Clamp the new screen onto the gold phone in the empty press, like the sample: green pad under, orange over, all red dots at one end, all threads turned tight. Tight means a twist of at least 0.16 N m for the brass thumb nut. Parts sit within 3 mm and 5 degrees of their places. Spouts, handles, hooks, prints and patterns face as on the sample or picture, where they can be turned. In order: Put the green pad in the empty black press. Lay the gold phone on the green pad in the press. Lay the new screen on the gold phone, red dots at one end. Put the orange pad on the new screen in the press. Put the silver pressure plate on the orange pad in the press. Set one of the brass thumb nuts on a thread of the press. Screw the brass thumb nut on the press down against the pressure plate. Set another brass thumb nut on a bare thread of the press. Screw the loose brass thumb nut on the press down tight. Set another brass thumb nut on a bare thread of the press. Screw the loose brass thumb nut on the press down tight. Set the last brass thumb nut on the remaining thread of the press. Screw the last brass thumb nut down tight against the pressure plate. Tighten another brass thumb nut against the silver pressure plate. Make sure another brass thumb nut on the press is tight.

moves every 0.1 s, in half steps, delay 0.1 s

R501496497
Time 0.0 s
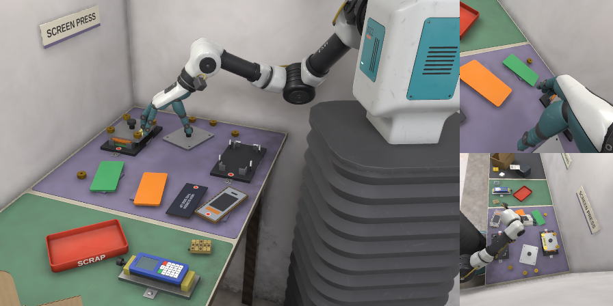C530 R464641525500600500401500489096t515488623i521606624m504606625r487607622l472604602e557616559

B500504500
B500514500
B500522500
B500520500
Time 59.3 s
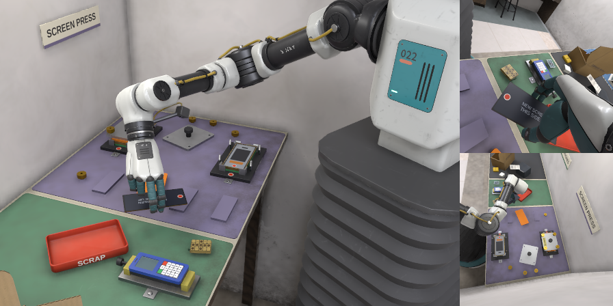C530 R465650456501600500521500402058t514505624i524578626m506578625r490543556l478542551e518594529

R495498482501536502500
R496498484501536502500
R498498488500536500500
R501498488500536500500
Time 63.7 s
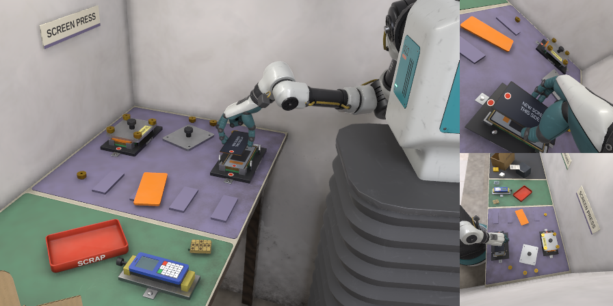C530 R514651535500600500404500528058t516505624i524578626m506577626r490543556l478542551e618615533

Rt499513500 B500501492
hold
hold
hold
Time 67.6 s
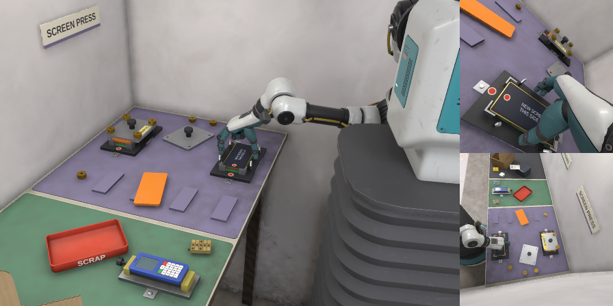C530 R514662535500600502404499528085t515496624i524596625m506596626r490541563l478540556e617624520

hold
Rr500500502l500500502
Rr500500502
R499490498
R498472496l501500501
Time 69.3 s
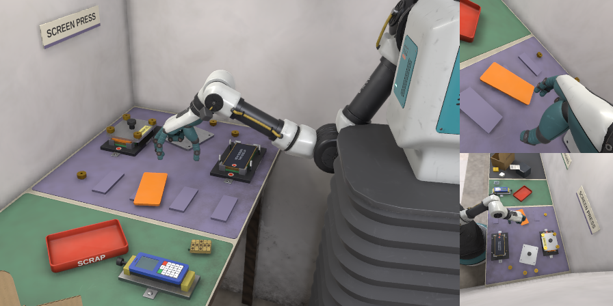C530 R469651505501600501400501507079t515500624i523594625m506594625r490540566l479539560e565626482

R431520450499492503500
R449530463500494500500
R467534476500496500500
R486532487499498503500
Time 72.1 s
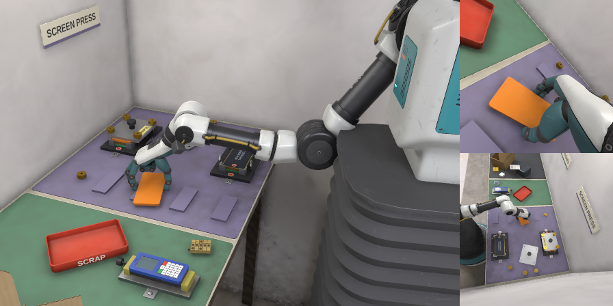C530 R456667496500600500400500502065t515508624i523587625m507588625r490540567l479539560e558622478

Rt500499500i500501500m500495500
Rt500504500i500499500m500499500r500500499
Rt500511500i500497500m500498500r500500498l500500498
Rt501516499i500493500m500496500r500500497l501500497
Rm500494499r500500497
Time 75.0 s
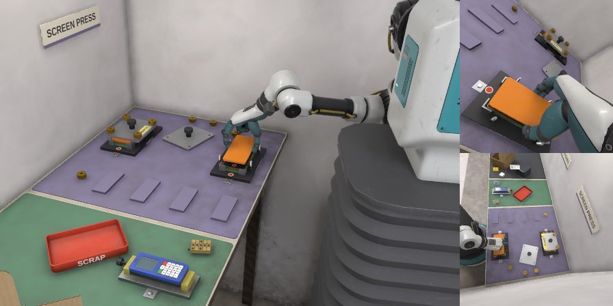C530 R517658536500600500405500530062t515510624i523586625m507587625r490542556l478541551e620619527

hold
R497498499
hold
hold
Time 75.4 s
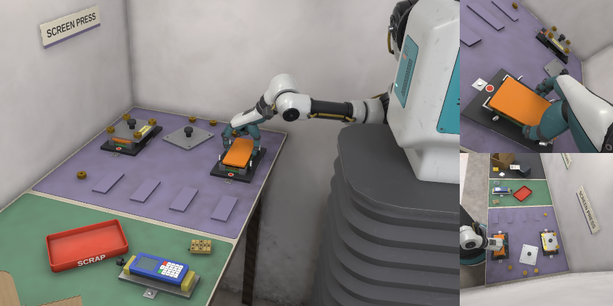C530 R517660536500600500405500530062t515510624i523586625m507587625r490542556l478541551e620620525

R499500498496500502500
R499502498492502502500
R500504500
R499506498498500501500
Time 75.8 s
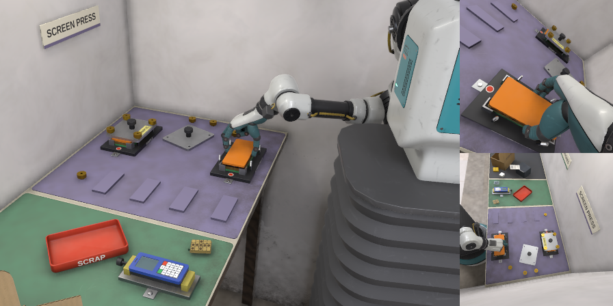C530 R517661536499600497405500531062t515510624i523586625m507587625r490542556l478541551e620619527

R498508496
R498506496
R499502498
hold
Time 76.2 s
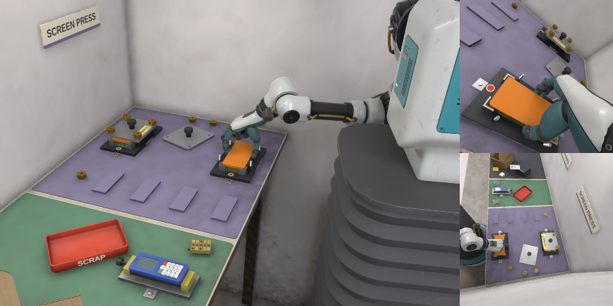C530 R517663536499600496405500531062t515510624i523586625m507586625r490542556l478541551e620620525

hold
Rt501506500i500496500m500497500
Rt499500500i500499500m500499500
R499500498t500498500i500502500m500502500
Rt500496500i500504500m500504500
Rt500492500i500508500m500508500r500499502l500499501
Ri500506500m500506500r500497503l500498505
Ri500502500m500502500r500499506
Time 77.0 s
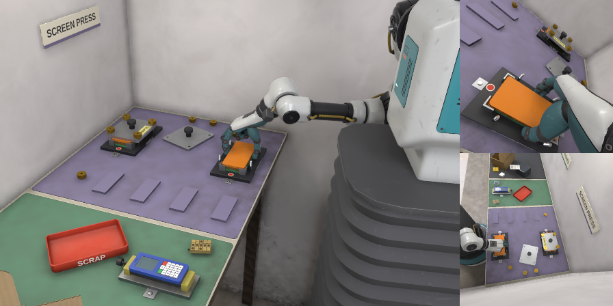C530 R517663536499600496405500531071t515505624i524591626m507591625r490542557l478541551e621620525

hold
Rr500499503l501500502
Rr500500502l501500502
Rr500500502
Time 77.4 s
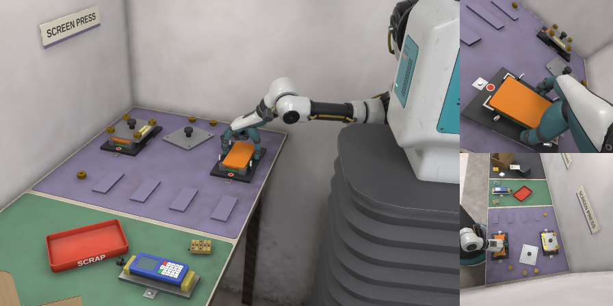C530 R517663536499600496405500531078t515500624i524593625m507593625r490540563l479539557e621620525

Rr500500502l500500502
Rr500500502l500500502
Rr500500502
hold
R496498497
hold
R497498499
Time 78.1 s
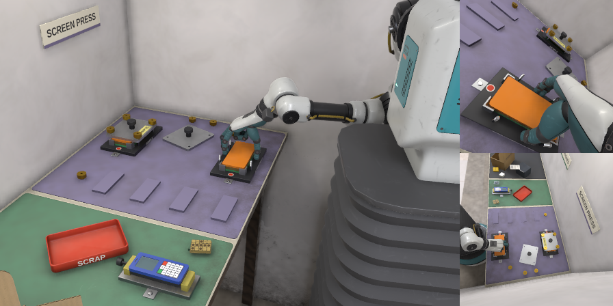C530 R516663536499600496405500531078t515500624i524593625m507593625r490540566l478539559e620620525

hold
R499498498
R499496498
R499480498
R496462500502502499500t500506500i500495500m499494500
R483448511502506499500t500512500i500488500m499488500
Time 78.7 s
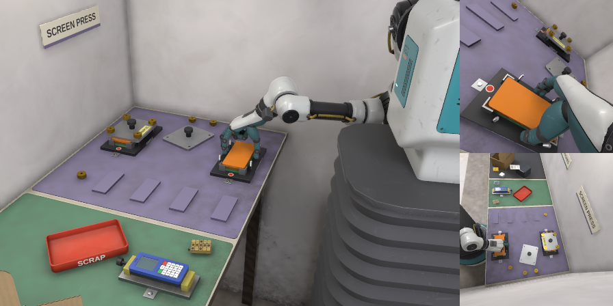C530 R516660536499600497405500531078t515500624i524593625m507593625r490540566l478539559e620619527

R465442525500514500500t500512500i500489500m500488500
R446454539502522499500t500511500i500489500m500488500
R430470552502526499500t500509500i500495500m500495500
R424482558502530499500t500503500i500495500m500495500
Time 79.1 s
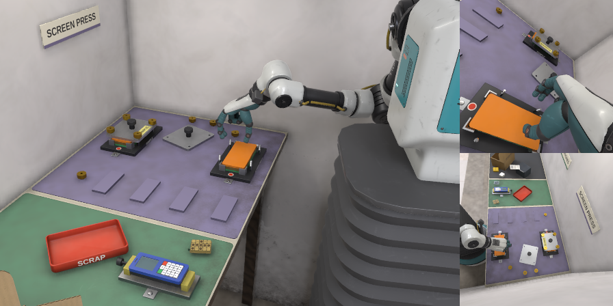C530 R508650543499600498410500543050t515514624i524579626m506578625r490540566l478539559e606620529

R423492560502532499500t500502500i500496500
R423498560502532499500t500501500i500498500m500498500
R426500557502530499500t501512498i500494499m500494499r500501498l500500499
R429502555502528499500t500504500i500497500m500498500r500501500l501500500
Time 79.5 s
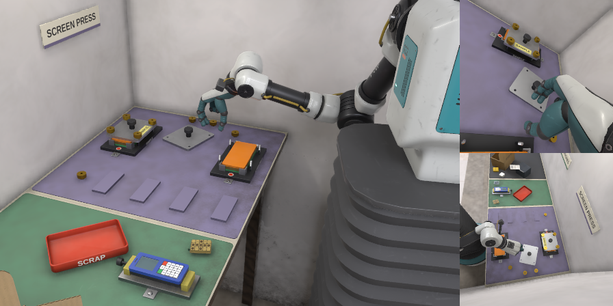C530 R493649555499600498420501560043t515517624i524575626m506575625r490540566l478539559e588622524

R435506552504528498500t500499500i500501500m500501500
R446514544504524500500i500503501r500500501l500500501
R460518532503516501500i500502500
R476520519503510501500
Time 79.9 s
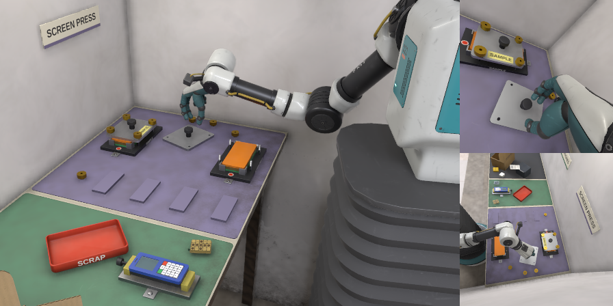C530 R477652568500600499435501576040t515520624i524575626m506575625r490541566l479539559e565617518

R490520507
R498512501503502501500
hold
hold
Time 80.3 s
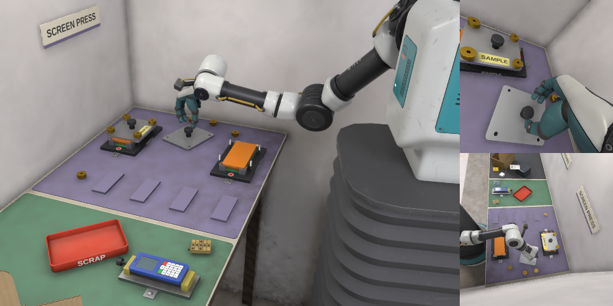C530 R475656570500600499438500578041t515519624i524575625m506575625r490541566l478539560e563616517

hold
hold
hold
R504496498
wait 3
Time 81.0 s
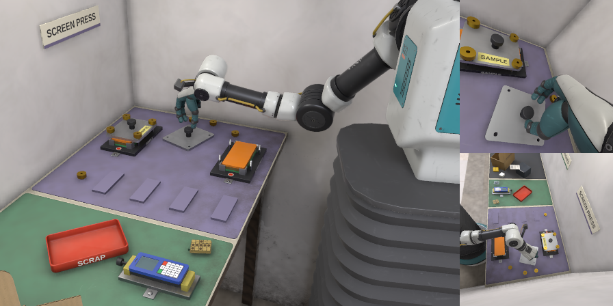C530 R475656570500600500438500578041t515519624i524575625m506575625r490541566l478539560e563616517

R504510498
R504524498
R504528498
R501520497
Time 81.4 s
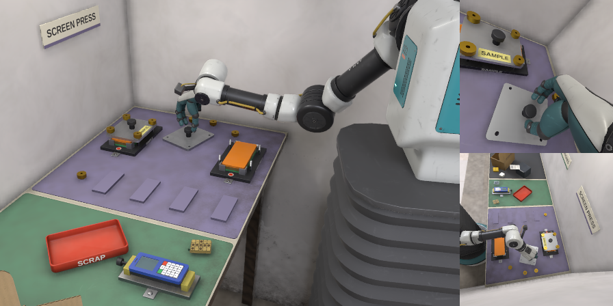C530 R475660570500600500437500578041t515519624i524575625m506575625r490541566l478539560e563617516

R501510497
hold
hold
Rt500505500i500495500m500495500
hold
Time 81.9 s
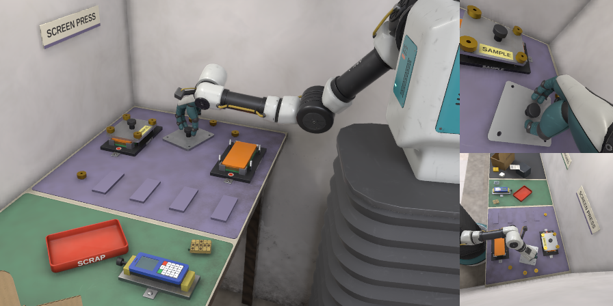C530 R475662570500600500438500578041t515519624i524574625m506575625r490541566l478539560e563617516

Rt500505500i500495500
Rt500504500i500495500m500495500
Rt500504500i500495500
Rt500504500i500495500m500495500
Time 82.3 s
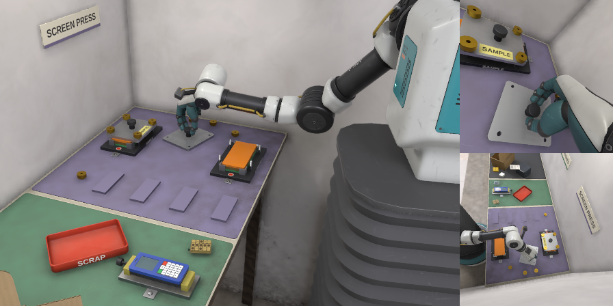C530 R475662570500600500438500578028t515525624i524567625m506568625r490541566l478539560e563617516

Rt500504500i500495500m500495500
Rt500499500i500495500m500495500
Rt500504499i500497499m500498499
Rt501516495i499493497m500495497r500500498l501500498
Rt503527491i498489496m499491495r500500497
Rt503529489i498487495m499489495l501500497
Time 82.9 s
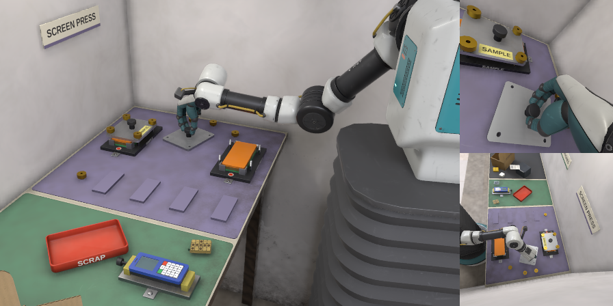C530 R475662570500600500438500578022t515527624i524563625m506564625r490541566l479539559e563617516

Rt503528490r500500497
Ri498486495m500488495r500500497l501500498
Rr500500497l500500498
Rr500500497l500500498
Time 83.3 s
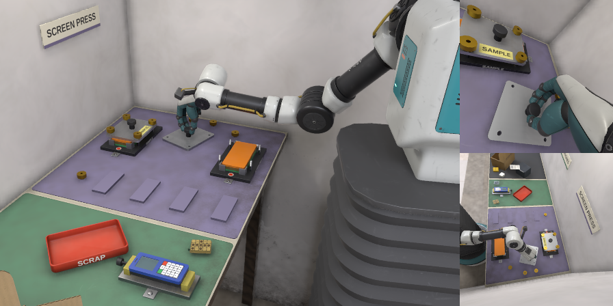C530 R475662570500600500438500578019t515529624i524563625m506563624r490540561l479539556e563617516

hold
R504492498r500501497l500501498
R504478498
R504460495
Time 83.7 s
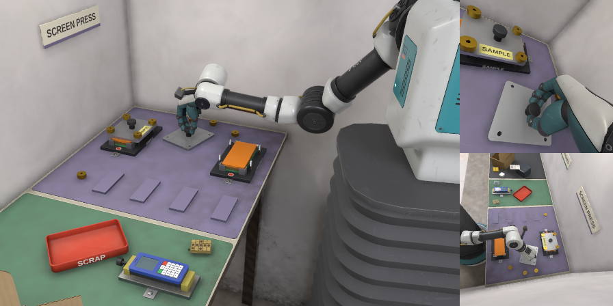C530 R475661570500600500438500578019t515529624i525563625m506563624r491541558l479540553e564617516

R515444485500496500500r499501498l500501498
R532436470500492500500
R551446455500488500500
R565462444500486500500
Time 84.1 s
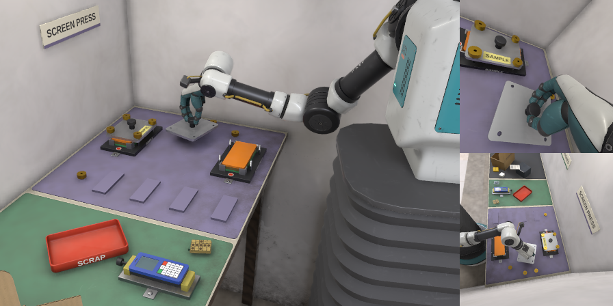C530 R480650566499600500435500576019t515529624i525563625m506563624r490542556l478541551e568619518

R572478435500484500500
R573488433499482498500
R575496432499482498500
R575498432500482500500
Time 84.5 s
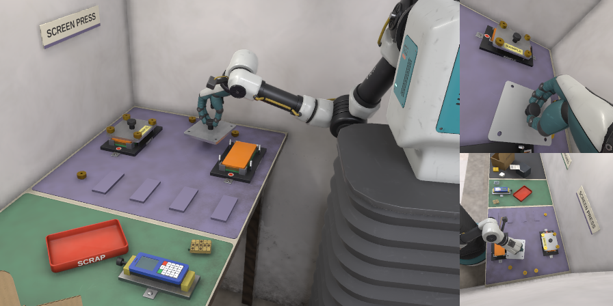C530 R495647552500600500426499567019t515529624i525563625m506563624r490542556l478541551e586624519

R571498436499482498500
R564498442499484498500
R555500449499486498500
R543502457498490501500
